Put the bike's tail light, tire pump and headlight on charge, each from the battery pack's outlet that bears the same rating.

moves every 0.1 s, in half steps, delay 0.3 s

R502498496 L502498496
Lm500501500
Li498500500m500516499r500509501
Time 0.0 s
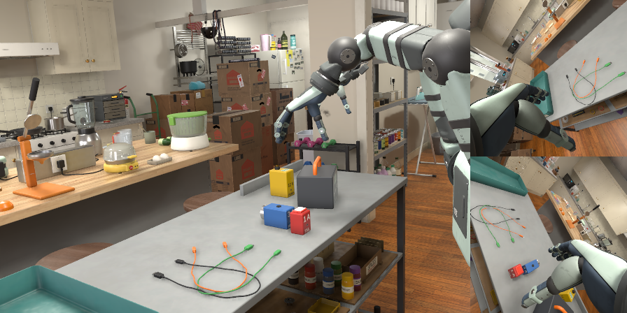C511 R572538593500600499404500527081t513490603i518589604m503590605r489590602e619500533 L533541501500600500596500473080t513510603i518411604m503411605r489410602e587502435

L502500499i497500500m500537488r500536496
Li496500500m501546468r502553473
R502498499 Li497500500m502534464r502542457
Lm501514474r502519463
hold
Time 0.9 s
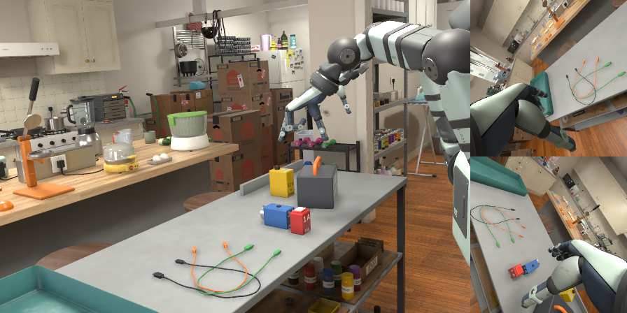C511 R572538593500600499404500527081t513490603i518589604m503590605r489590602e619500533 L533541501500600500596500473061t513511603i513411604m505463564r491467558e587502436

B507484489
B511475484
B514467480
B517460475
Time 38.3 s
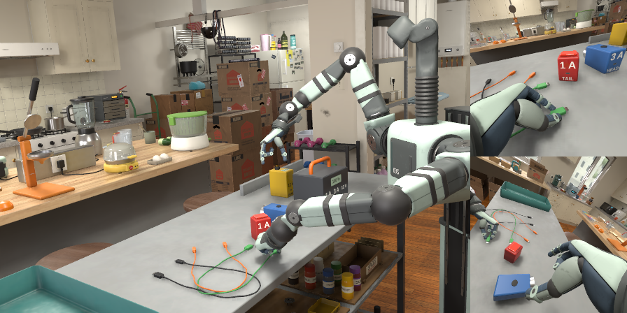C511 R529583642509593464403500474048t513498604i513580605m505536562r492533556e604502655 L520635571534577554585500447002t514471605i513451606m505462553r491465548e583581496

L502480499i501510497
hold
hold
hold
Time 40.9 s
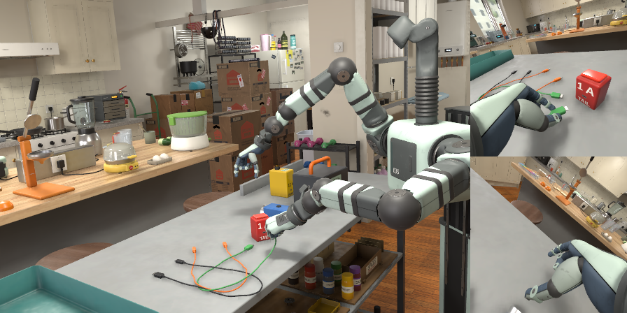C511 R502597641487597478420503560048t513498604i513580605m505536562r492533556e587511620 L521628579487579560597499522003t514472605i513450606m505462553r491464547e585584494

R513532436503518500500e492512481 L499512523499484498500
R513532436503516500500e487516482 L497512520499490498500
R511532437502516499500e484520485 L498510514
R513532436502516499500e478524484 L500506507
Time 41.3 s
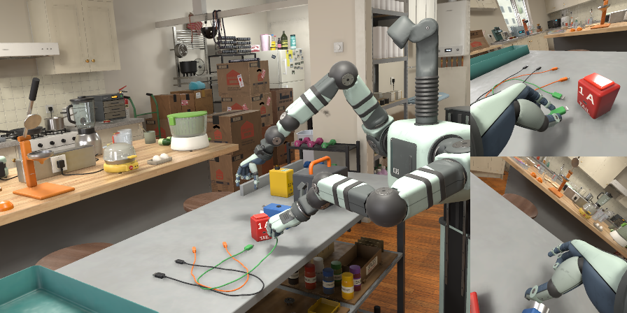C511 R503603629485597482428502569048t513498604i513580605m505536562r492533556e586513615 L521630583478579557593499537003t514472604i513450606m505462553r491464547e580585502

R513532436503516500500e475528483 L501502502498500501500
R513530436503516500500e474534482
R513528443502516499500e474536482
R510524453502514499500e476534480
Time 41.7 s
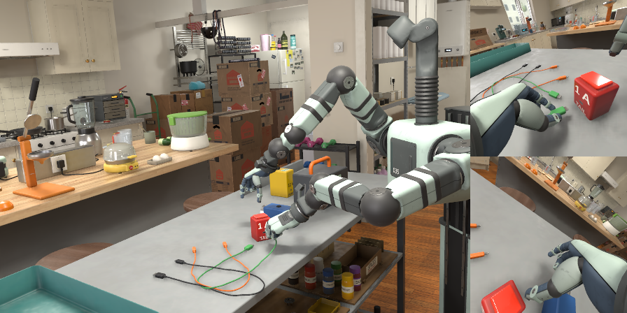C511 R506610616483597485437501578048t513498604i513580605m505536562r492533556e583517611 L520632585477579556592499539003t514472604i513450606m505462553r491464547e579586505

R508518467502508499500e481526484
R506512478500504500500e486520491
R505506489500502500500
hold
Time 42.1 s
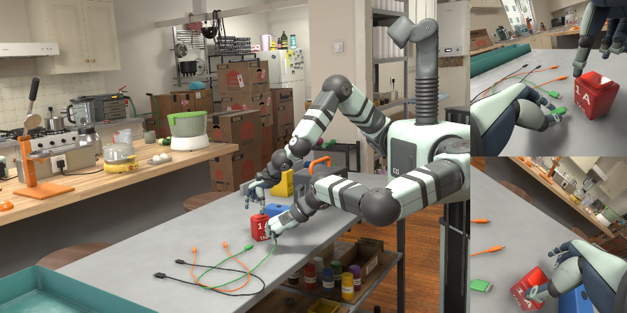C511 R507616605483598489446500584048t513498604i513580605m505536562r492533556e579523608 L520632585477580556592499539003t514472604i513450606m505462553r491464547e579586505

hold
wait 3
L501498502
hold
L502498503
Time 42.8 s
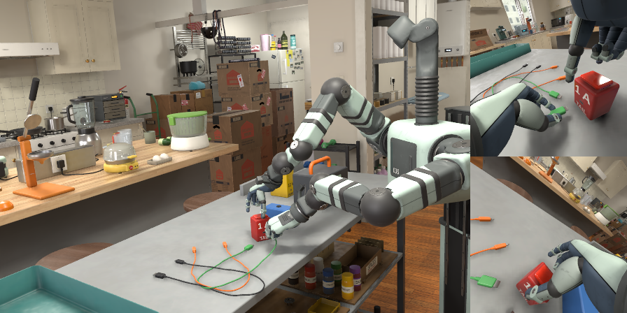C511 R507617604483598489446500584048t513498604i513580605m505536562r492533556e578525607 L520632585477580556592499539003t514472604i513450606m505462553r491464547e579586505

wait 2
R501510502490500497500t500502500i500498500e480506524 L501500504
R500524503484502495500e467510546 L499500508
R499538506484502495500e464518539 L497502512500498500500
R501546504488500497500 L495502514
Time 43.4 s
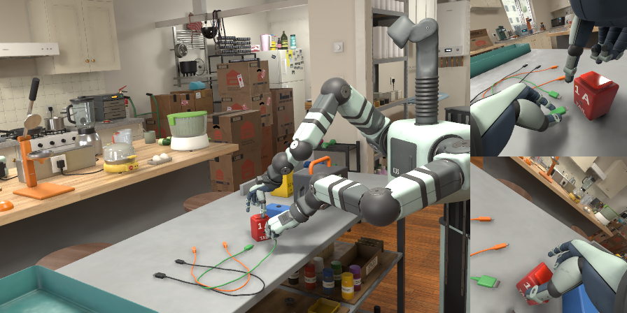C511 R507617604483598488446501584048t513498604i513580605m505536562r492533556e577525609 L520632585477580556592499539003t514472604i513450606m505462553r491464547e579586506

R504542502 L495504514
R506536498 L497502512
R506540495m500501503 L495504511499498498500
R508540494m500501506 L494504509
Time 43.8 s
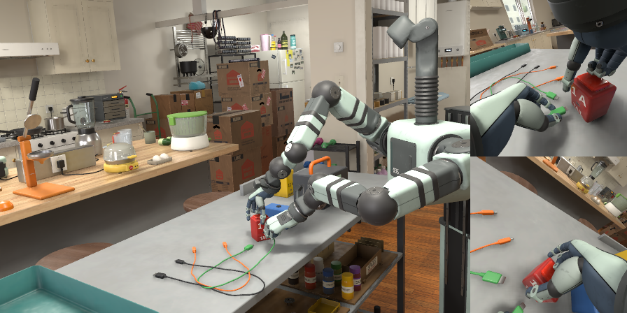C511 R507624604485596478447511584045t513500604i513579605m505536559r492533556e571527615 L519632588476579556592500539003t514472604i513450606m505462553r491464547e578586508

R508540494m500501508
hold
Rm499501510r500501503
hold
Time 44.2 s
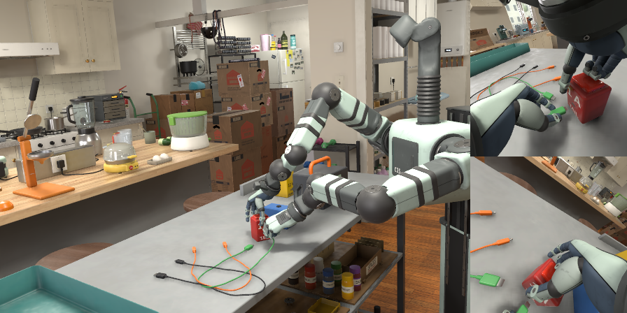C511 R506625605484597480447509584045t513500604i513579605m506536556r492533554e570529614 L518633590476580555592499540003t514472604i513450606m505462553r491464547e577587511

Rm499502511 L497500502
Rm500502511
Rm500503512r500500503
Rm500503512
Rm499503512
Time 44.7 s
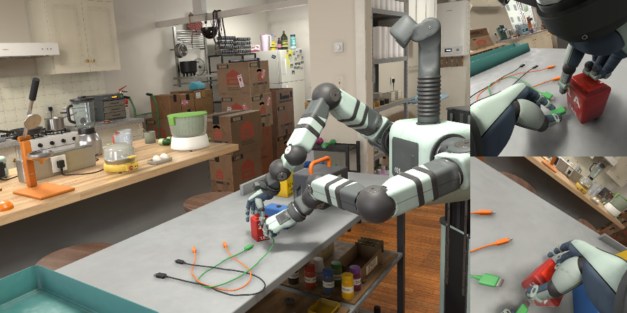C511 R506625605484597480447509584045t513500604i513578605m505536557r492534555e570529614 L518633590476580555592499540003t514472604i513450606m505462553r491464547e577587511

Rm499502512
Rm499503513
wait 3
Rm500503513
Rr500500501
Rm500503513
Rm500503514
